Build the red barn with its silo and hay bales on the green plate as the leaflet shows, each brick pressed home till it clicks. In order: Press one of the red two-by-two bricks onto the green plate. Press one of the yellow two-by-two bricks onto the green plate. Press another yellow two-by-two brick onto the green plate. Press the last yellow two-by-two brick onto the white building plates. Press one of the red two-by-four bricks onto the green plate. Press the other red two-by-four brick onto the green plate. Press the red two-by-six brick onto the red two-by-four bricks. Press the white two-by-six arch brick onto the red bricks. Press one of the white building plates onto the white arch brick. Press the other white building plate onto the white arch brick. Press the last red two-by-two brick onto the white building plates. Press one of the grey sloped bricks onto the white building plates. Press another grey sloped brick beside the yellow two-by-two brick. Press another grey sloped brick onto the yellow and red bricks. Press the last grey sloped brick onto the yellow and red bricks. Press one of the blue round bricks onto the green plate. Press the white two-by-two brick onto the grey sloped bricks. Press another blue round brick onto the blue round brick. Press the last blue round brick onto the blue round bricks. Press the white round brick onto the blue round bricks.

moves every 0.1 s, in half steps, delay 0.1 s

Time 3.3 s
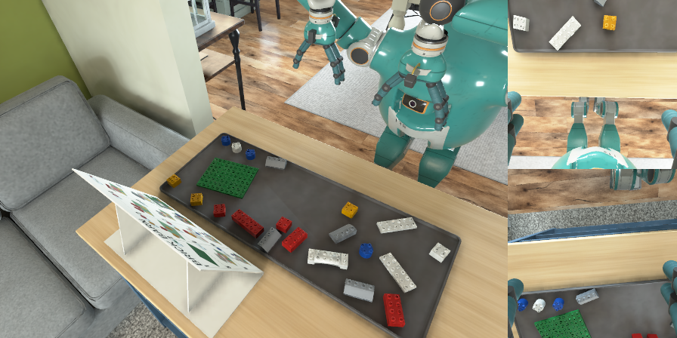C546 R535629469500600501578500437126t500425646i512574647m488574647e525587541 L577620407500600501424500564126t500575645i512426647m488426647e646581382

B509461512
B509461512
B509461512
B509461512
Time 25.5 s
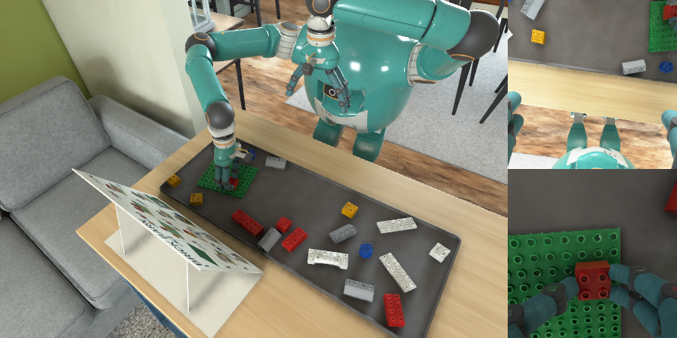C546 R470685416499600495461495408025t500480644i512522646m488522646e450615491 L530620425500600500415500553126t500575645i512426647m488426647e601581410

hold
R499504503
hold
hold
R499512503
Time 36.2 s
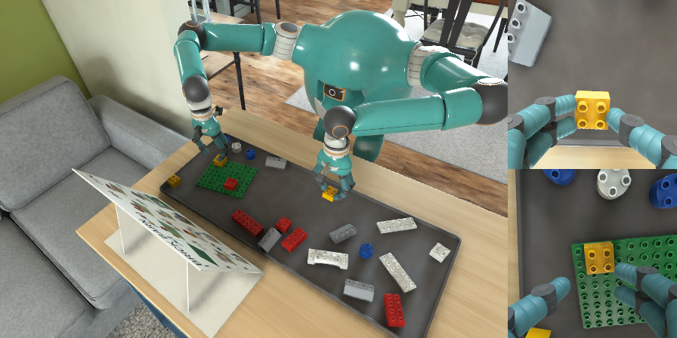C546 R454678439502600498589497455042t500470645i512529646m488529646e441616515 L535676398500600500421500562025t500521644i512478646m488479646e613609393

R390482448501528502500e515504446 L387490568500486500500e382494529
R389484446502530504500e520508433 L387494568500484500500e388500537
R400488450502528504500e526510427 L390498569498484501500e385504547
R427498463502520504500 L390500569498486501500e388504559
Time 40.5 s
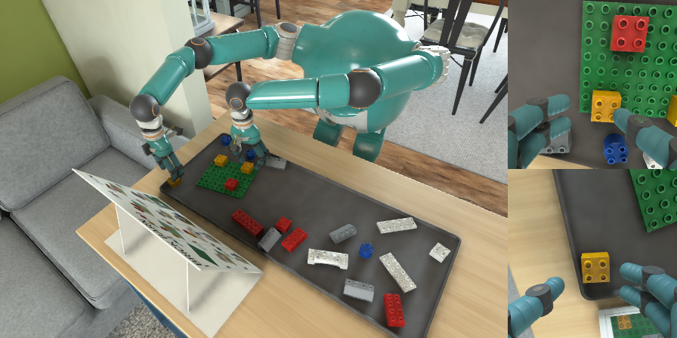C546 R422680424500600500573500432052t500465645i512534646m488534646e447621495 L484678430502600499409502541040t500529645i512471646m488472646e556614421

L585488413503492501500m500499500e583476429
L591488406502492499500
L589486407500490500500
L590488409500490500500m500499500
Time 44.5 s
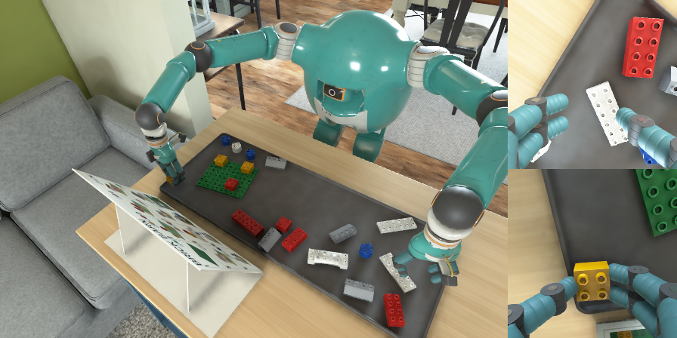C546 R423685423500600500574501432025t500479645i512521646m488521646e447623495 L575675334500600500400500510044t500531645i512469647m488470646e622616391

R505458534500488500500e486470540
R510474561500478500500
R514484587499468498500
R516486597499464498500
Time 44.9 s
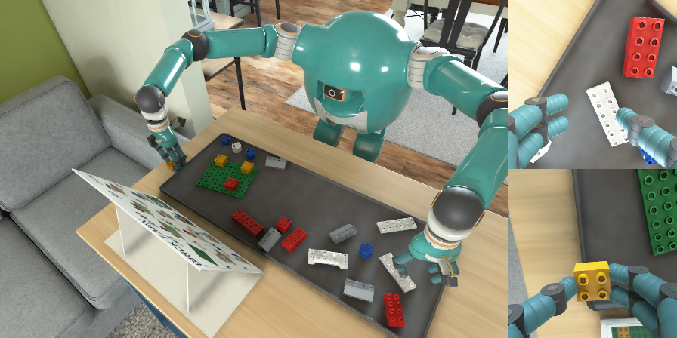C546 R425677432499600500581501442025t500479645i512521646m488521646e444618503 L575675334500600500400500510044t500531645i512469647m488470646e622616391

R513498579502472499500
R509508548502482499500
R504510520
R502504506
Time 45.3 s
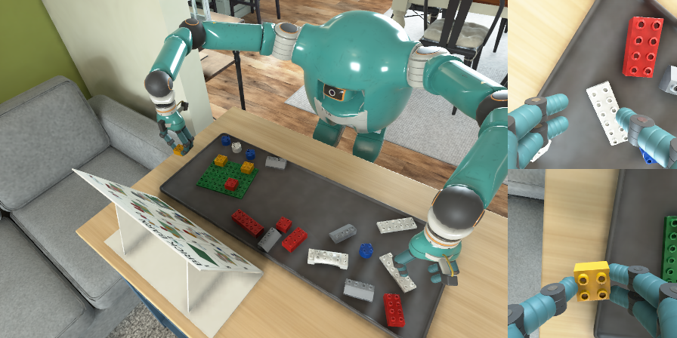C546 R427676447499600500591500457025t500479645i512521646m488521646e440616521 L575675334500600500400500510044t500531645i512469647m488470646e622616391

hold
R500500500
L503500501
R500500496500498500500 L504500500500498500500 B500500499
R505500491 L513500499 B500499497
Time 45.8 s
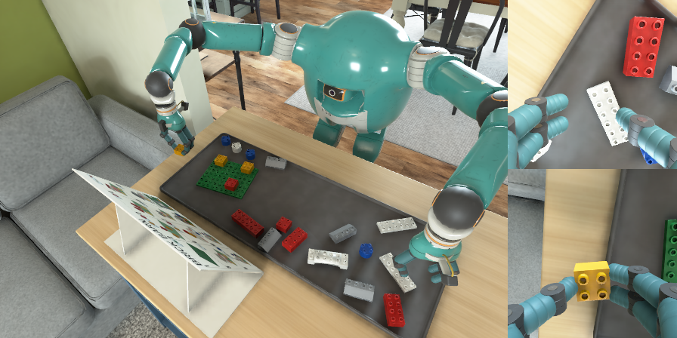C546 R427677447500600500591500458025t500479645i512521646m488521646e439617522 L575675334500600500400500510044t500531645i512469647m488470646e623616391

R509500485500498500500 L519500499500498500500 B500499494
R513500479500496500500 L525500498500496500500 B500498491
R517500473500494500500e505494476 L533500497500494500500 B500497489
R519500468500494500500 L540500497500494500500 B500497487
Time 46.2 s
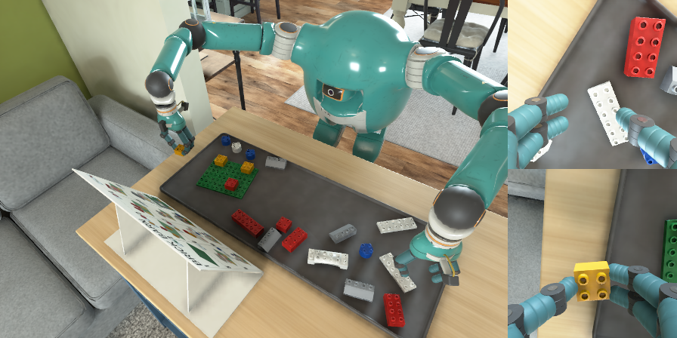C546 R428677447500600500591500458025t500479645i512521646m488521646e439616522 L575675334500600500400500509044t500531645i512469647m488470646e623616391

R522500465500494500500 L547500498500494500500 B500497485
R525500462500494500500 L553502498500494500500 B501496483
R527500456500494500500 L557500496500494500500 B501495482
R528500452500492500500 L559500495500492500500 B500495480
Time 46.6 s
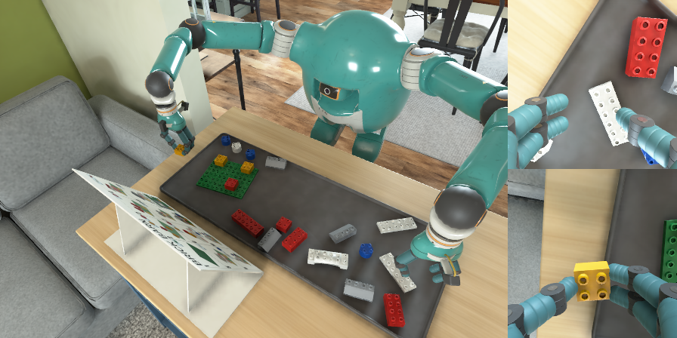C546 R428677447500600500591500458025t500479645i512521646m488521646e439616521 L575675334500600500400500509044t500531645i512469647m488470646e624616391

R532500450500490500500 L565500495500492500500 B500495479
R535498449498490501500m500475490 L570500497500492500500 B500495478
R536500446498492501500e514496451 L570500497500490500500 B500495477
R536500444500492500500 L570500497500490500500 B500494476
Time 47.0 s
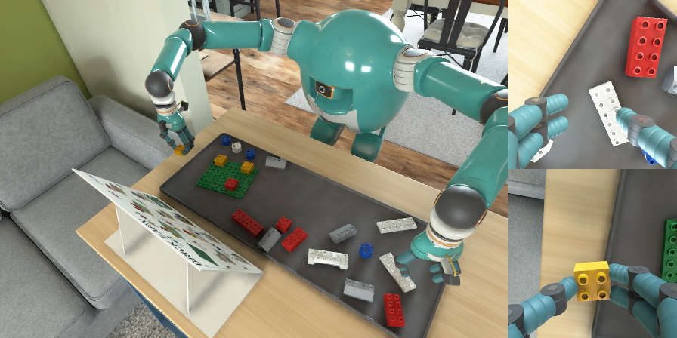C546 R428677447500600500591500458025t500479645i512521646m488521646e439617521 L576675334500600500400500509044t500531645i512469647m488470646e624615391

R536498444500490500500 L572500496500490500500 B501494476
R534500447500490500500 L571500495500490500500e543492515 B501494477
R534500447500490500500 L569500495502492499500 B500495477
R534500447500492500500 L568500496502492499500 B500495478
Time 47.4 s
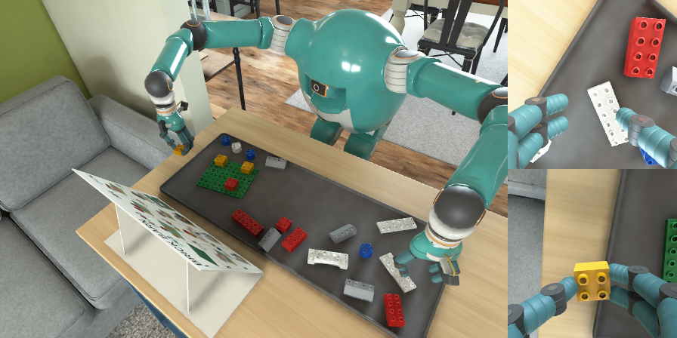C546 R428677447500600500591500458025t500479645i512521646m488521646e440617521 L575675334500600500400500509044t500531645i512469647m488470646e623615392

R533498450498492501500 L568500498500492500500 B500495478
R530500453498492501500 L563500496500492500500 B500495479
R527500456500492500500 L557500496500492500500 B500495481
R526500459500492500500e520496459 L553500498500492500500 B501496483
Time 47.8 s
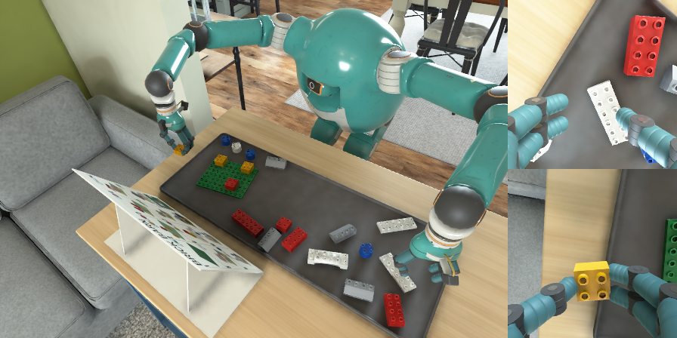C546 R427677447500600500591500458025t500479645i512521646m488521646e443619521 L575675334500600500400500509044t500531645i512469647m488470646e621615394

R523500462500494500500 L549500497500494500500 B501496484
R521500468500494500500 L542502496500494500500 B500497486
R517500473 L535500496 B500497488
R513498479500496500500 L530498499499496498500 B500498490
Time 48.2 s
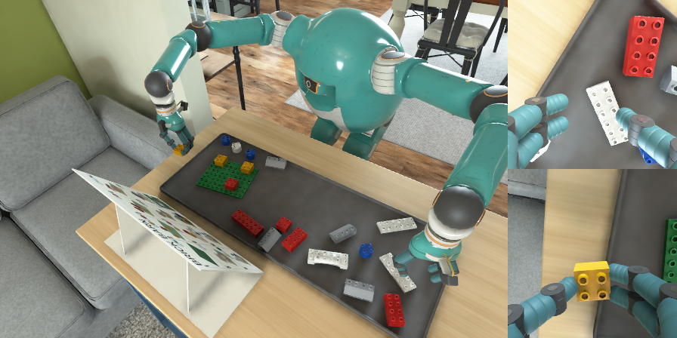C546 R427677447500600500591500458025t500479645i512521646m488521646e444618520 L575675334500600500400500509044t500531645i512469647m488470646e620615394

R510500483t500531485m500475489 L522500500 B500498493
R506500489 L513502499500498500500 B500499496
R504500494 L508500499 B500499498
hold
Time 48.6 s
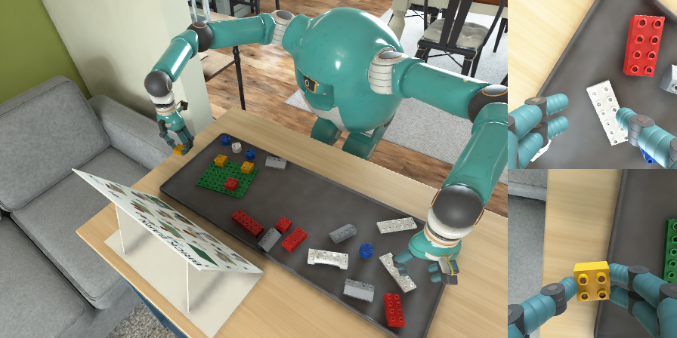C546 R427677447500600500591500458025t500479645i512521646m488521646e446619520 L575675334500600500400500509044t500531645i512469647m488470646e619615395

R500500500
hold
hold
L492500490t500504500i500496500m500496500
L479500480
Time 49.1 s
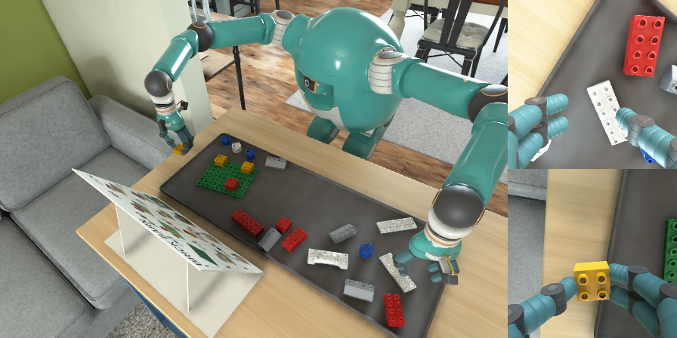C546 R427677447500600500591500458025t500479645i512521646m488521646e446619520 L575675334500600500400500509044t500531645i512469647m488470646e619615395

L464504465t500504500
L454508456
L461514462
L474516474
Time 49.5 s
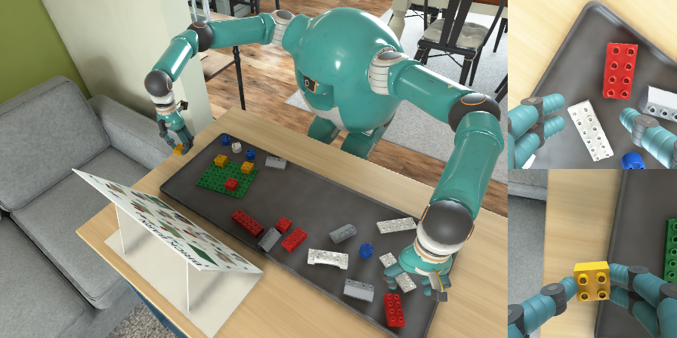C546 R427677447500600500591500458025t500479645i512521646m488521646e446619520 L567676326500600500400500509052t500535645i512466647m488466646e608616391

L488510486
hold
hold
hold
L485508495500502500500t500497500i500503500m500502500
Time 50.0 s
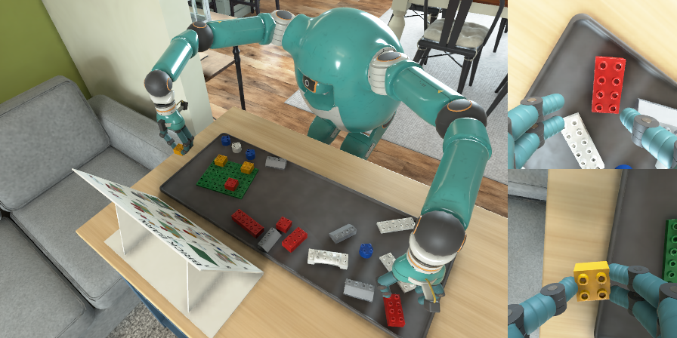C546 R427677447500600500591500458025t500479645i512521646m488521646e446619520 L564678324500600500400500509052t500535645i512466647m488466646e601618389

L470516491500504500500t500486497i500511498m500510499
L475520493t500496499i500503499m500503500
L492520497t500484496i500513497m500513498
L500520500t500505502i500497501m500498501
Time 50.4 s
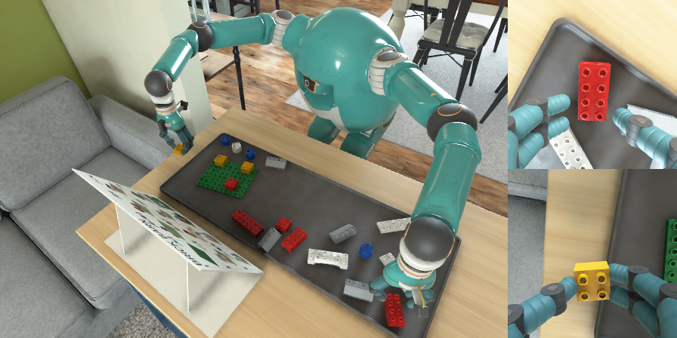C546 R427677447500600500591500458025t500479645i512521646m488521646e446619520 L560681323500600500401500511038t500527644i512472646m488472646e596620388

L500522500t500505502i500497501
L500514500
hold
L500500500m500499500
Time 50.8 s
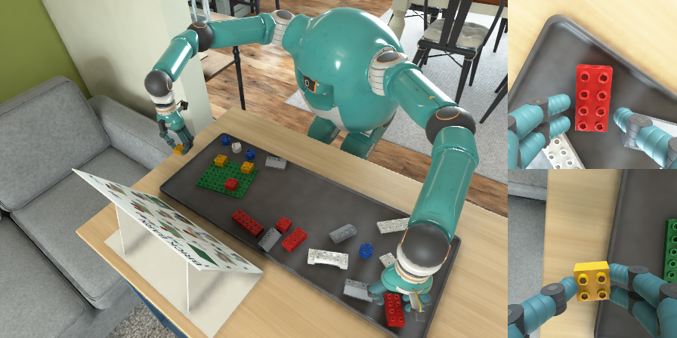C546 R427677447500600500591500458025t500479645i512521646m488521646e446619520 L560685322500600500401500511042t500530646i512471646m488471647e596622388

hold
Lt500495500i500504500m500505500
L500502500500502500500i500505500
L500504500t500495500m500505500
Ri500473488m500474488 L500506500t500494500i500505500m500505500
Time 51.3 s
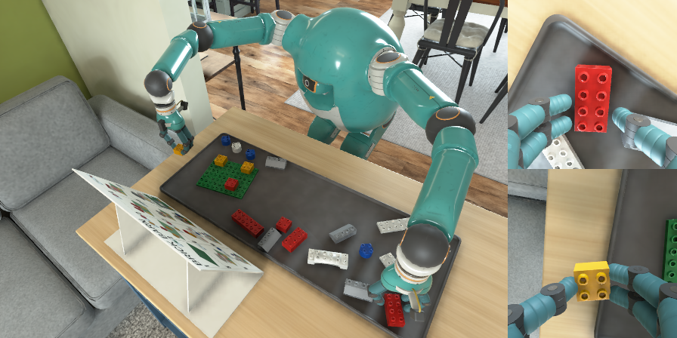C546 R427677447500600500591500458025t500479645i512521646m488521646e446619520 L560685322500600500401500512036t500527646i512474646m488474647e596622388

Lt500495500i500505500m500505500
Lt500494500m500505500
Lt500498500i500501500m500501500
Lt500487495i500509497m500510497
Lt500475488i500519493m500520492
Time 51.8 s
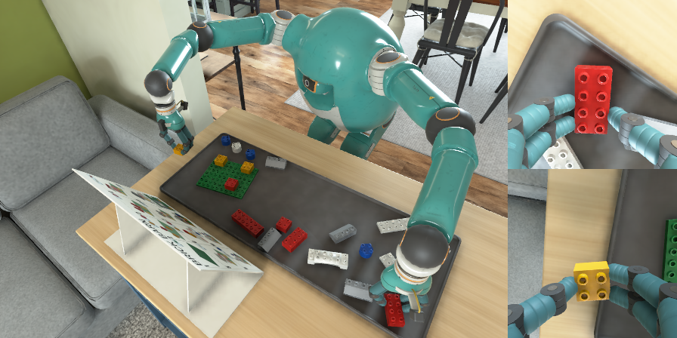C546 R427677447500600500591500458025t500479645i512521646m488521646e446619520 L560686322500600500401500512029t500523646i512477647m488477647e596622388

Lt500467482i500526489m500527488
Lm500526489
Lt500469484i500526490m500527489
L500492500
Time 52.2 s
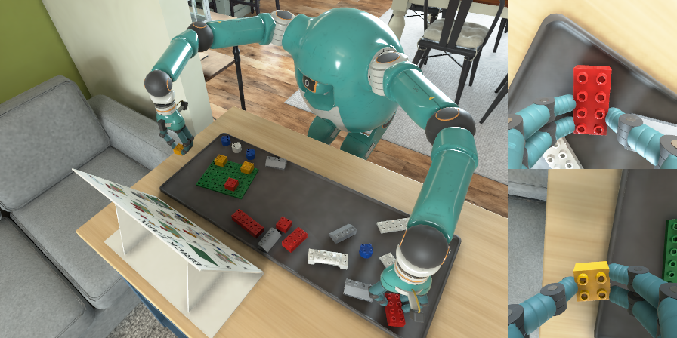C546 R427677447500600500591500458025t500479645i512521646m488521646e446619520 L560686322500600500401500512025t500520645i512478646m488478646e596622388

L501480502
L498464505
L490456513
L472466531499504498500
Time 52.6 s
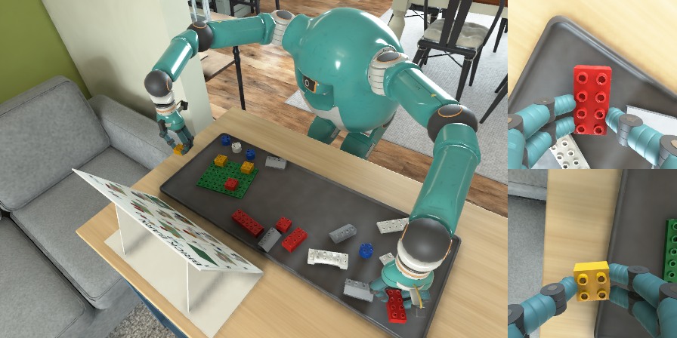C546 R427677447500600500591500458025t500479645i512521646m488521646e446619520 L559681323500600500401500512025t500520645i512478646m488478646e597620388

L453480554499506498500
L432488577500508500500e520476507
L419488592500508500500
L412488601500508500500
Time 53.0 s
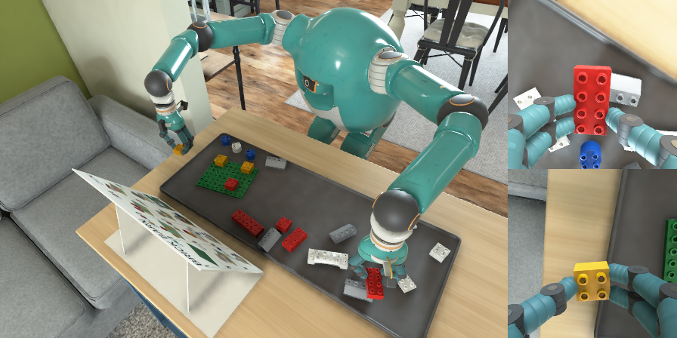C546 R427677447500600500591500458025t500479645i512521646m488521646e446619520 L548676337501600499401501517025t500520645i512478646m488478646e601616390

L410490602502510499500
L412490601502510499500
L412490601500510500500e463484500
Rt500530486 L412490601501510502500e455482501
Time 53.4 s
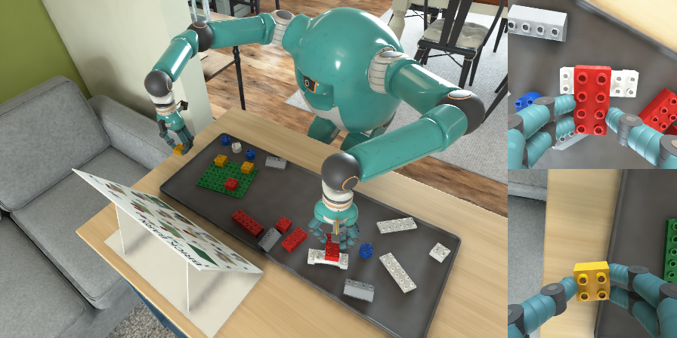C546 R427677447500600500591500458025t500479645i512521646m488521646e446619520 L529674359502600499403502523025t500520645i512478646m488478646e598613390

L409492600503510501500
L411496599502510499500
L412498601500510500500
L412500601500510500500e420490511
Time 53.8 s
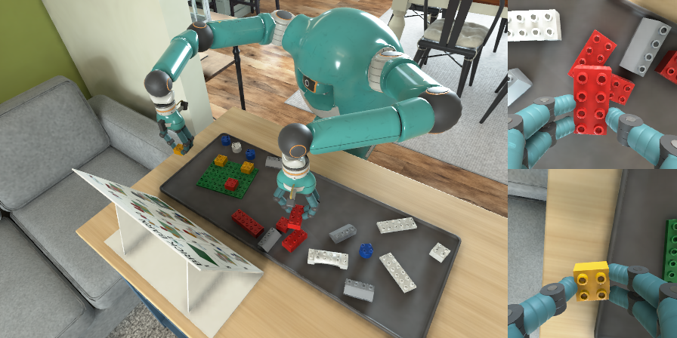C546 R427677447500600500591500458025t500479645i512520646m488521646e446619520 L511672381502600499405502531025t500520645i512478646m488478646e586610391

L412502601500510500500e412490517
L412506601500510500500e410494522
L413508598500508500500e407500527
L418510594500508500500e408502533
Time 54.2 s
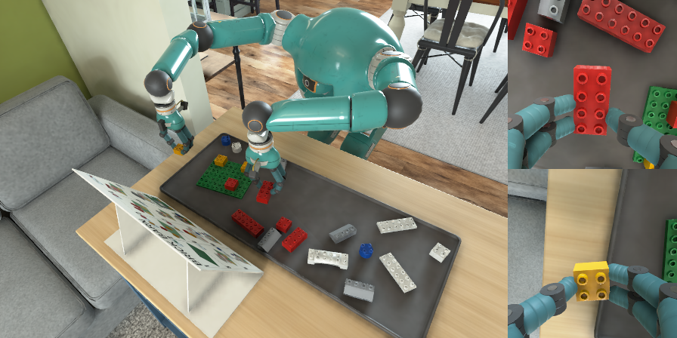C546 R427677447500600500591500458025t500479645i512520646m488521646e446619520 L492673404502600498407503538025t500520645i512478646m488478646e568609394

L426510584501508502500e419502535
L445516561501506502500
L468518537500504500500
L485514517
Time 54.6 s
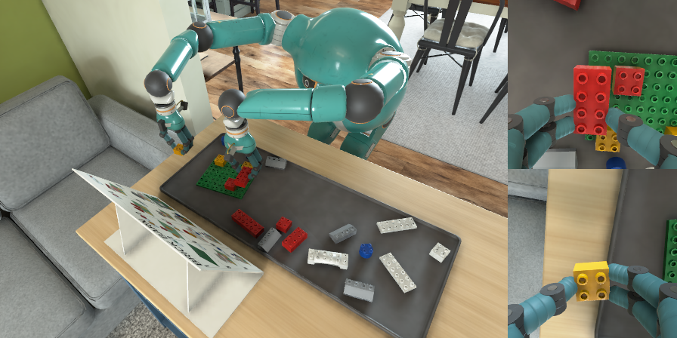C546 R427677447500600500591500458025t500479645i512520646m488521646e446619520 L478676420502600498409503542025t500520645i512478646m488478646e550609401

hold
L500500500501500502500
hold
L501500497
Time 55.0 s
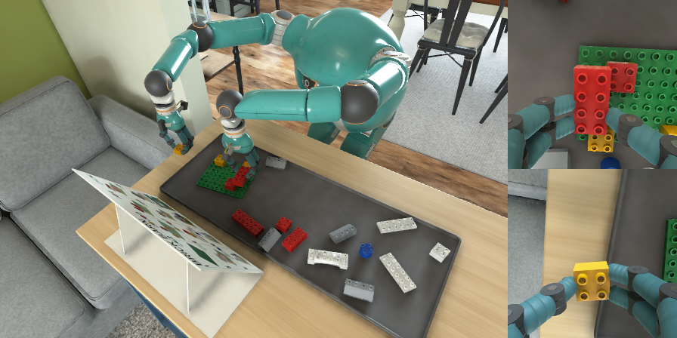C546 R427677447500600500591500458025t500479645i512520646m488521646e446619520 L477677421502600498410502543025t500520645i512478646m488478646e548610402

L504506494
L507510491501502497500
L506518493
L501524497
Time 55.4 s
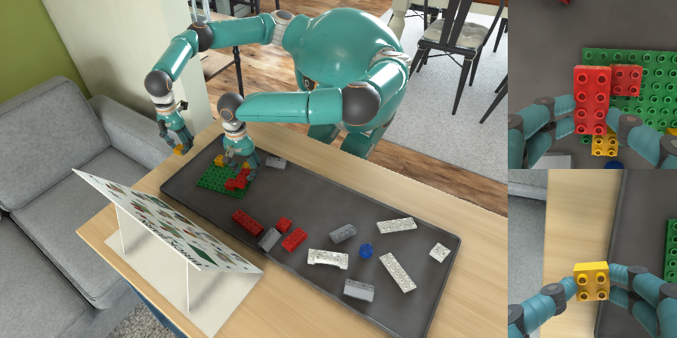C546 R427677447500600500591500458025t500479645i512520646m488521646e446619520 L478679420503600499410503543025t500520645i512478646m488478646e549611402

L498522501
L496516502
L496512502
L497510503t500470485i500527489m500527488
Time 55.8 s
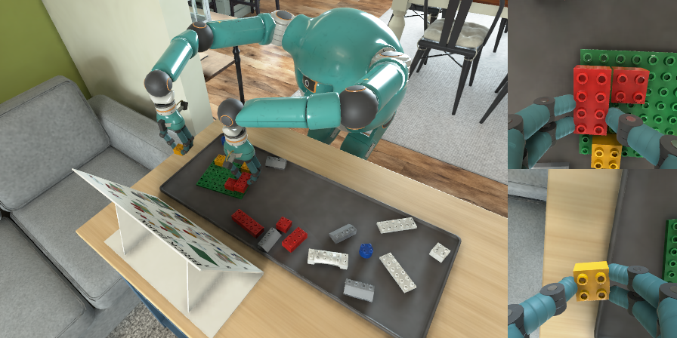C546 R427677447500600500591500458025t500479645i512520646m488521646e446619520 L478683420503600499410503543025t500520645i512478646m488478646e548613401

hold
hold
hold
L500510500
L500520500
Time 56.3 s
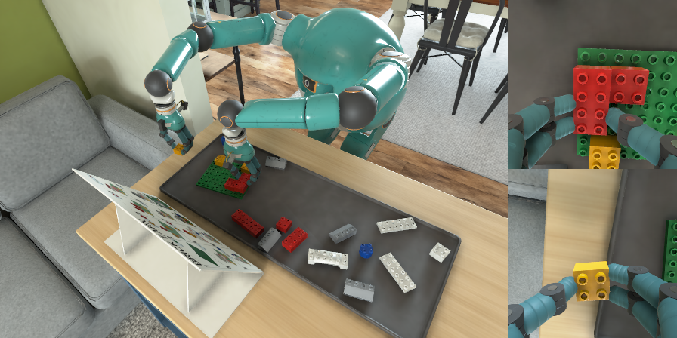C546 R427677447500600500591500458025t500479645i512520646m488521646e446619520 L477684420503600499410503543025t500520645i512478646m488478646e548614402

L500528500
L499534498
L499534498t500469484i500525491m500526490
L499536498
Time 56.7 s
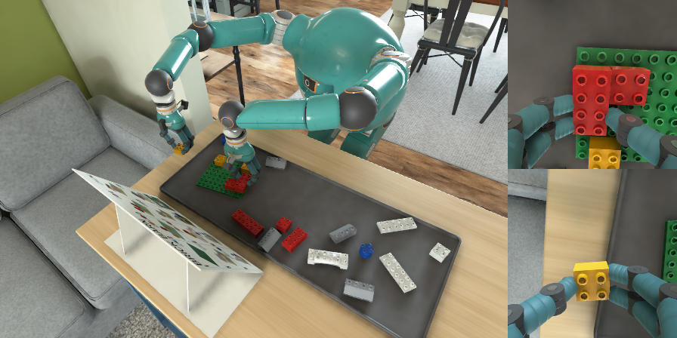C546 R428676448500600500591500458025t500479645i512520646m488521646e446619520 L477685420502600498410503543025t500519644i512477645m488478646e547614401

hold
L501534497
L501526497501500497500
L501516497
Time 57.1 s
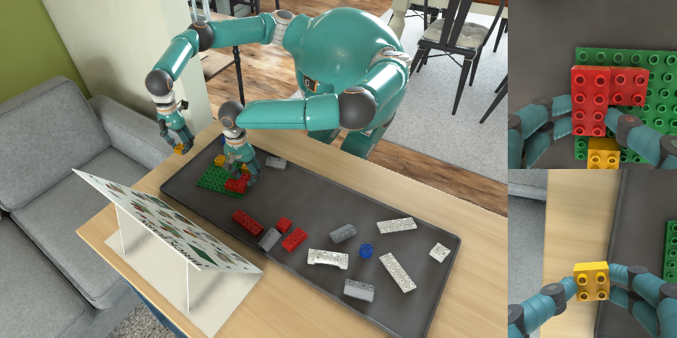C546 R428676448500600500591500458025t500479645i512520646m488521646e446619520 L477685420502600498410503543025t500518644i512476645m488477646e547615402

L501516497
hold
hold
L501508497t500484494i500514496m500515496
L501500497t500499500i500501500m500501500
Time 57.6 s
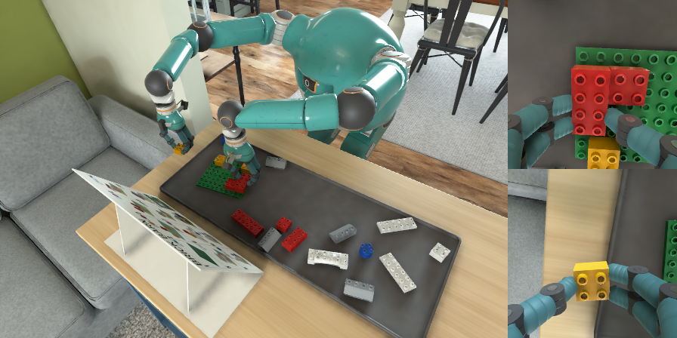C546 R428677448500600500591500458025t500479645i512520646m488521646e446619520 L477685420503600498410503543025t500518644i512476646m488477646e547614402

L501498497t500501500i500499500m500499500
L501494497t500502500i500497500m500497500
L501480497t500503500i500497500m500497500
L502468495499500498500i500497500m500497500
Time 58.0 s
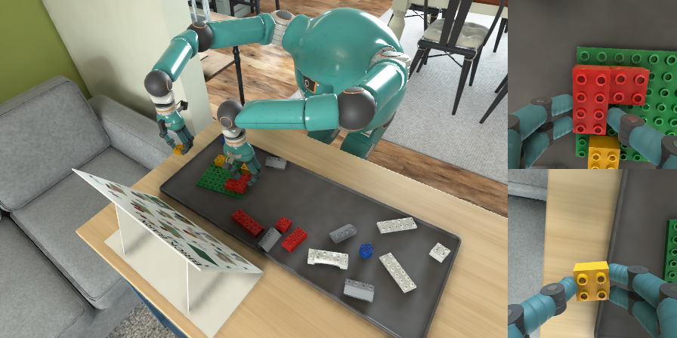C546 R427677447500600500591500458025t500479645i512520646m488521646e446619520 L477684420503600499410504543030t500522645i512474646m488475647e547614402

L506474482498500494500t500504500i500499500m500499500
L510486468496500491500t500504500m500499500
L514494460495500487500t500504501e496490506
L513496462493498488500t500503501
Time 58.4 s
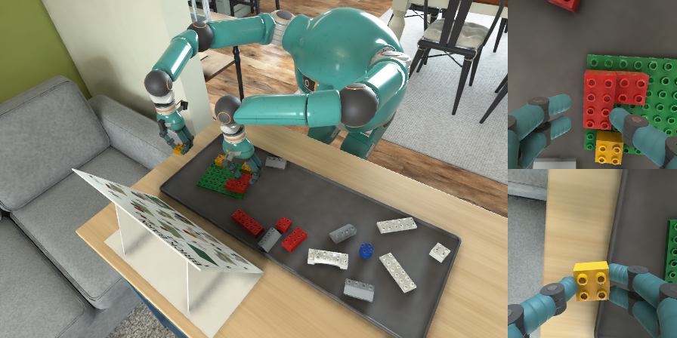C546 R427677447500600500591500458025t500479645i512520646m488521646e446619520 L479679415508600497410509543037t500526645i512472646m488472647e548611402

L508504477t500503501i500500501
L503514492498500496500
L501524497
L501534497
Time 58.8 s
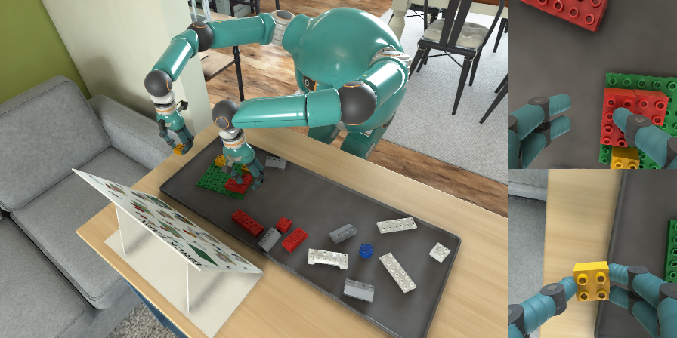C546 R427677447500600500591500458025t500479645i512520646m488521646e446619520 L480679411512599494410514542038t500527645i512472647m488472647e547612403

L503540497499500498500
L506542498t500505502
L509540496t500508503
Lt500510504
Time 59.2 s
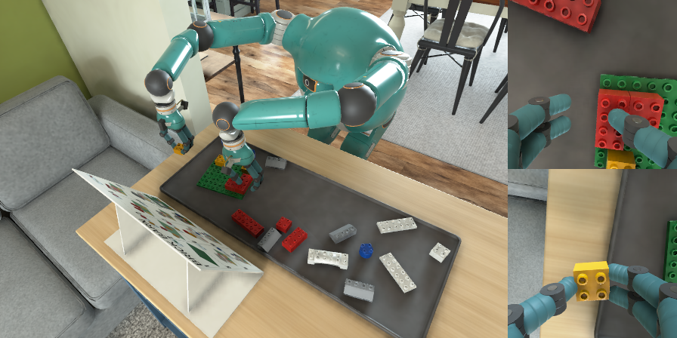C546 R428676448500600500591500458025t500479645i512520646m488521646e446619520 L479681411509599494410511543034t500523642i512472647m488472647e547612402

L511526495t500511505
L509514496t500512505
L507500497t500512505
L506490504t500511504
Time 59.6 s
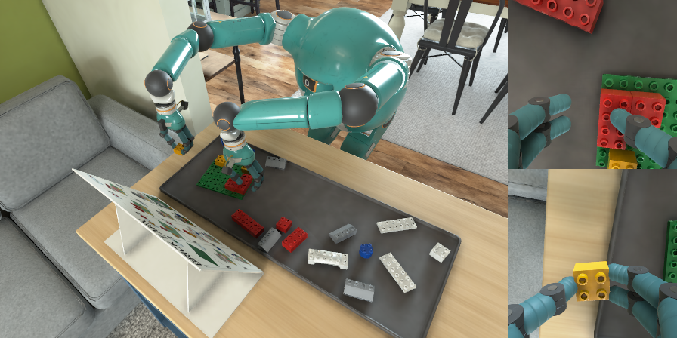C546 R428677448500600500591500458025t500479645i512520646m488521646e446619520 L480680411510599495410511543037t500526644i512472647m488472647e548612402

L514490529t500510503
L521496552t500503501
L516506539t500495498
L505514513t500493498
